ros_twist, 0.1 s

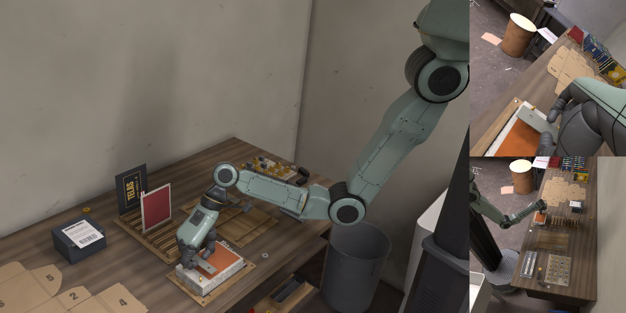R 354 474 63, 0 -2 -100, -20 98 -2, 8, tips 22 36 129, 24 73 130, 8 53 80, -13 50 71. Base. Camera -426 928 899, 71 -51 -48, -57 -82 3

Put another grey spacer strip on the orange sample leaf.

twist: {linear: {x: -0.012, y: 0.072, z: -0.013}, angular: {x: -0.27, y: -0.07, z: -0.01}}
gripper: {position: 0.000}
thumb: {thumb_x: 0.000, thumb_y: 0.000, thumb_z: 0.000}
index: {index_x: 0.000, index_y: 0.000, index_z: 0.000}
middle: {middle_x: 0.000, middle_y: 0.000, middle_z: 0.000}
ring: {ring_x: 0.000, ring_y: 0.000, ring_z: 0.000}
cmd_vel: {linear: {x: 0.000, y: 0.000}, angular: {z: 0.00}}
